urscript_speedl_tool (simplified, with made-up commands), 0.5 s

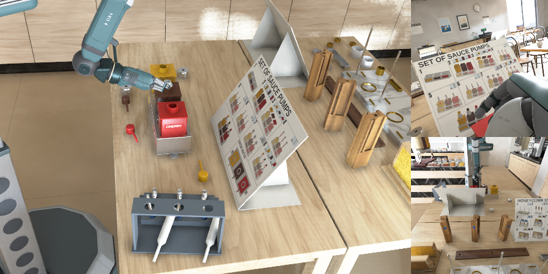R -90 724 1116, 58 57 58, 75 -10 -65, 20, tips 15 22 124, 16 72 125, 6 43 74. Base. Camera 1723, 4 64 77, 100 -7 0

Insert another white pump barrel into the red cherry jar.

speedl(in_tool([-0.092, 0.141, -0.076, -0.12, -0.66, -0.16]), a=5)
rq_move(208)
set_thumb([0.000, 0.002, -0.001])
set_index([0.000, -0.003, 0.001])
set_middle([0.000, 0.000, 0.000])
set_base([0.000, 0.000, 0.000])
